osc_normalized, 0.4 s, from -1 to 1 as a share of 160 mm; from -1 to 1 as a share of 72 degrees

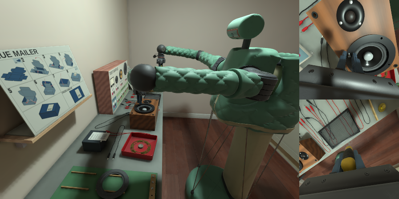R 590 -532 1138, 0 1 -100, -33 -94 -1, 29. L 723 -83 963, 0 0 -100, -75 67 0, 18. Base. Camera 495 952 1443, 13 -91 -40, -99 -14 1

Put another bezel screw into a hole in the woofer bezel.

[0.001, -0.004, -0.003, 0.000, 0.000, 0.000, 0.65, -0.076, 0.251, 0.079, 0.000, 0.000, 0.000, 0.68, 0.000, 0.001, 0.001]
